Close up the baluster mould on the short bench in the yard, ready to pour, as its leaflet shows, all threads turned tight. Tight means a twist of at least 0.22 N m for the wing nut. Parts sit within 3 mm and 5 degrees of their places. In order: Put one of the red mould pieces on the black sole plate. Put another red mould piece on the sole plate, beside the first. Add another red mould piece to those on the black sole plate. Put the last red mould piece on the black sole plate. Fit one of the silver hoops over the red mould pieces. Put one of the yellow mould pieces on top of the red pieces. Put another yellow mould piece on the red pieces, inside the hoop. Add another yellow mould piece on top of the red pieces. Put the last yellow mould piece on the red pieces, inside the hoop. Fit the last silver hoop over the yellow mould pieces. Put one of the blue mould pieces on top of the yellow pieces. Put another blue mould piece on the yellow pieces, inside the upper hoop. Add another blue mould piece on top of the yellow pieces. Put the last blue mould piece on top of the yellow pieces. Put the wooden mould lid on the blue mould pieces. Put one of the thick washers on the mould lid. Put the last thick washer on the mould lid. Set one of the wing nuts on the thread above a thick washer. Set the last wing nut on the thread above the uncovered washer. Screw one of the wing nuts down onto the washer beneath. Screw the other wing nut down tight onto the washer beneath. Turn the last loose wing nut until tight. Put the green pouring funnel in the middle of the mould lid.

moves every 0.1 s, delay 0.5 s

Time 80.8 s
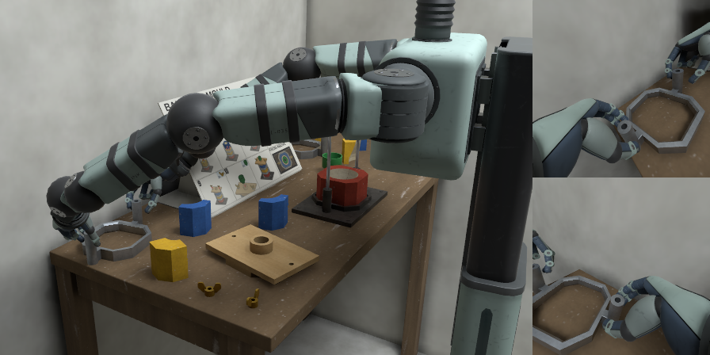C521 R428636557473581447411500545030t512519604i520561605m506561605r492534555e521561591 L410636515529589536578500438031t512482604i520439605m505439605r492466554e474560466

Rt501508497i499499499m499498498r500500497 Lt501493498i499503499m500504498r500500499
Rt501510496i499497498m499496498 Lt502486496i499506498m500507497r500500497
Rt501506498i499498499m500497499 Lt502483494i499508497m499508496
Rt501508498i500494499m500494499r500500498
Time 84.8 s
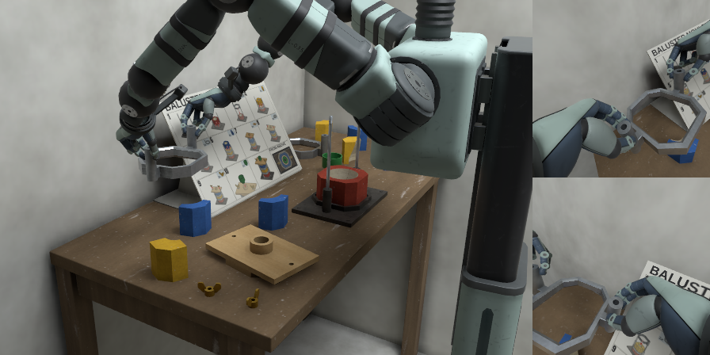C521 R458596575473581447411500545015t513526604i520554605m506554605r491536547e548528622 L440596533529588537578500438014t512474604i520447605m504447605r492464547e489508470

B453463477
B457466478
B463471482
B472477486
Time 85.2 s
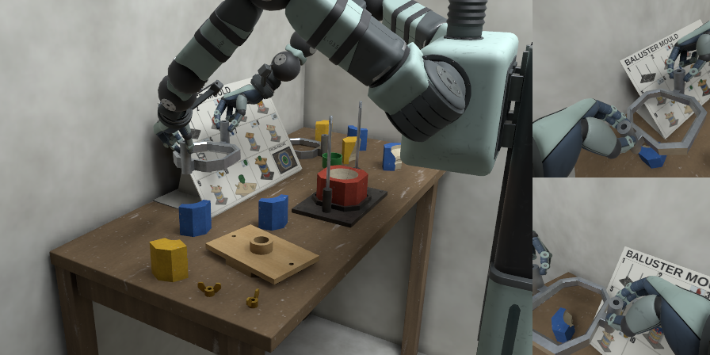C521 R480596586470580448413500549015t513526604i520554605m505553605r491536547e568528627 L460596545531588535575500434014t512473604i520447605m504447605r492464547e503508478

B482485491
hold
hold
hold
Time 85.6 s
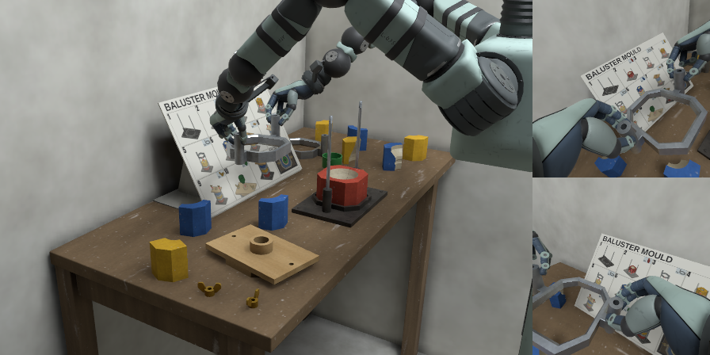C521 R509596599467580450416500555015t513526604i520554605m505553605r491536547e600528634 L487596559533589533571500429014t512473604i520447605m504447605r492464547e525508489

hold
hold
Rt501515496i499493498
hold
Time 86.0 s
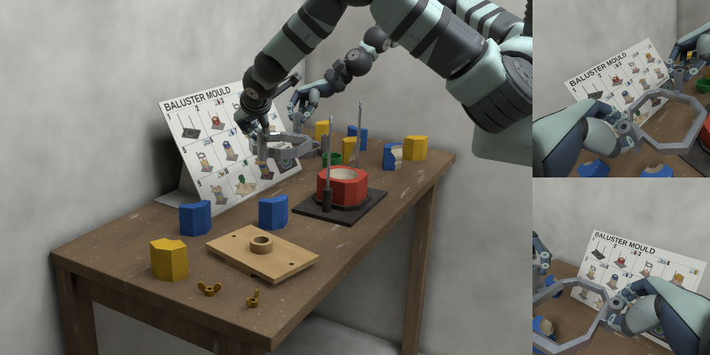C521 R519596603466580451418499557015t513526604i520554605m505553605r491536547e614528636 L496595563533589532569500428014t512473604i520447605m504447605r492464547e535509494

hold
hold
hold
R502493500 L502493499
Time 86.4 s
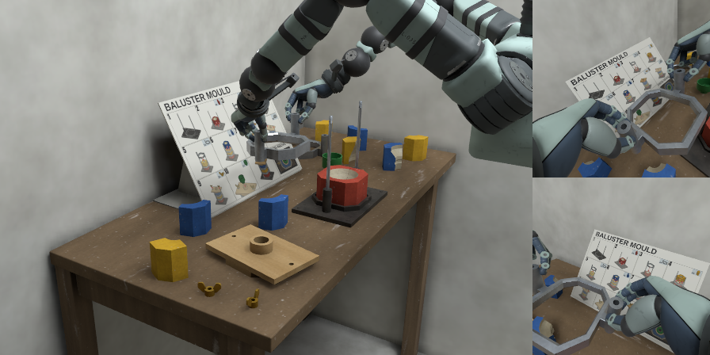C521 R518596602466580451418500557015t513526604i520554605m505553605r491536547e614528636 L495596563533589532569500428014t512473604i520447605m504447605r492464547e535508494

R502485500 L502485499
R503476500 L502476499
R505469500 L503469500
R507462501 L506462501
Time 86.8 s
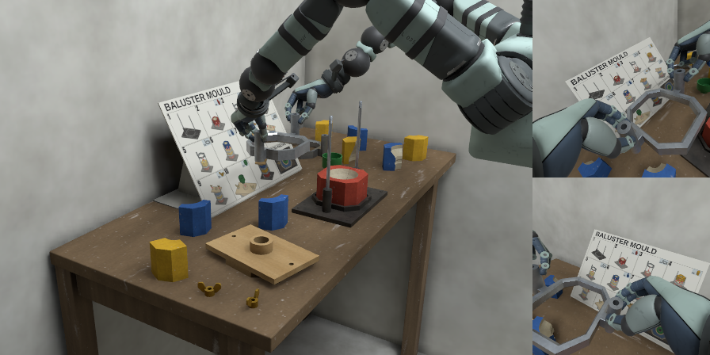C521 R518596602466580451418500557015t513526604i520554605m505553605r491536547e614528636 L495596563534588532569500428014t512473604i520447605m504447605r492464547e535508494

R511458502 L510458502
R517458504500501500500 L517457503500501500500
R523461506 L523460505
R531468508 L530468507
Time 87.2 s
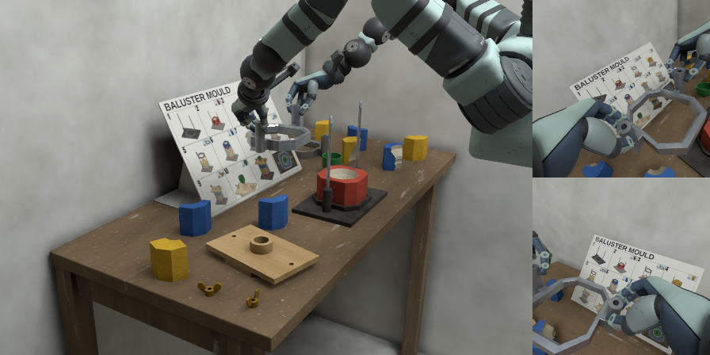C521 R519589602466580451418500557015t513526604i520554605m505553605r491536547e616525636 L495589563534588532569500428014t512473604i520447605m504447605r492464547e537505493

R537476510e538497509 L536477509
R542486511 L541486510
R544494512500501500500 L544494511499501500500
R545500512 L544500511
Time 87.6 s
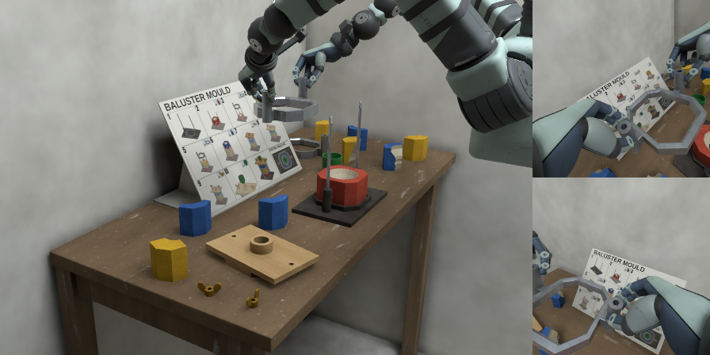C521 R524571604466580451418500557015t513526604i520554605m505553605r491536547e623516635 L500571565534588532569500427014t512473604i520447605m504447605r492464547e546497490

R544503512 L543503510
R539506510 L538506508
R532509508 L531509506
R519512505 L518512503
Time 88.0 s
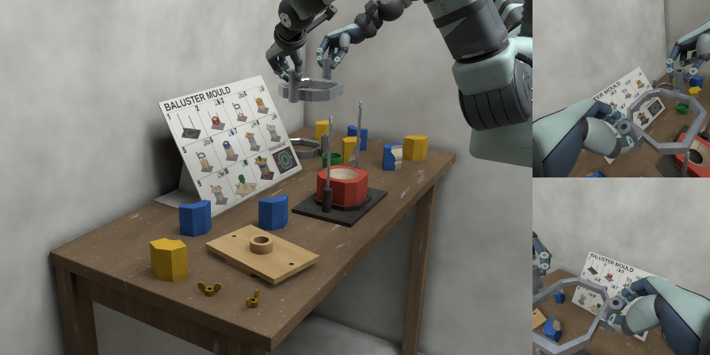C521 R537563607465580451418500557015t513526604i520554605m505553605r491536547e639514638 L513563568534588532569500427014t512473604i520447605m504447605r492464547e557489488

R508512502 L507513501t501485495i499511497m501507498
R502509500 L501509499
L499504498
hold
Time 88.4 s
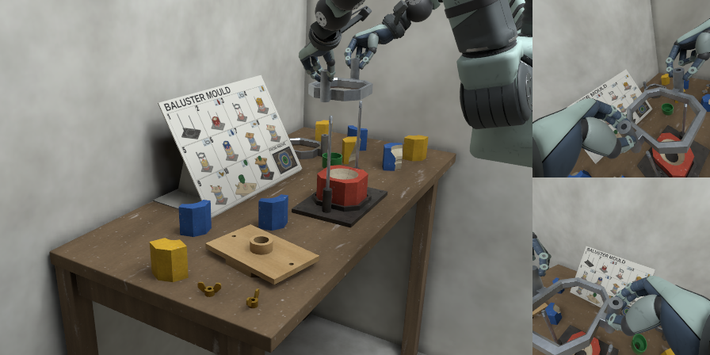C521 R555563612465580451419499558015t513526604i520554605m505553605r491536547e658520642 L531563573534589531568500427014t513473604i520446605m504447605r492464547e567484491

L501500498
hold
hold
R500500500
